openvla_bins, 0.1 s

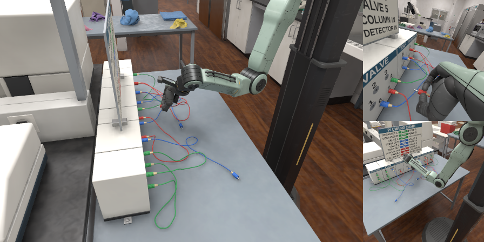R -79 -58 1080, -39 76 52, -5 -58 81, 0, tips 23 42 128, 25 67 131, 8 54 76, -14 52 68. Base. Camera 680, 0 -81 -58

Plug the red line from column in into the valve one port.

122 137 121 129 125 125 0 128 128 128 128 128 128 128 128 128 128 128 128 128 128 128
